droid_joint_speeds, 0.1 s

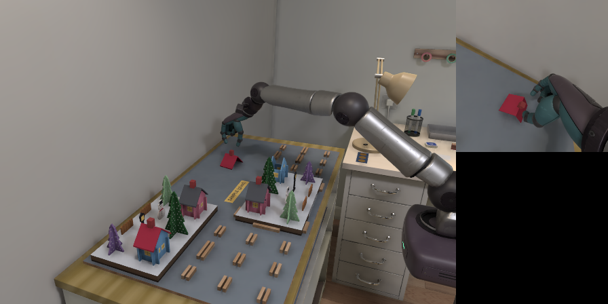R joints 7 57 -28 39 34 52 -18, 786 -185 106, 0 0 -100, 98 -18 0, 25, tips 15 19 124, 15 75 126, 7 43 74, -10 40 66, -21 39 59. Torso joints 541. Base. Camera 282 1044 631, 36 -85 -39, -92 -39 0

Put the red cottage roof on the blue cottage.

[-0.03, 0.04, -0.07, -0.05, 0.00, 0.05, 0.08, 0.74, 0.000, 0.000, 0.000, 0.000, 0.000, 0.000, 0.000, 0.000, 0.000, 0.000, 0.000, 0.000, 0.000, 0.000, 0.000, 0.000, 0.000, 0.000, 0.00]
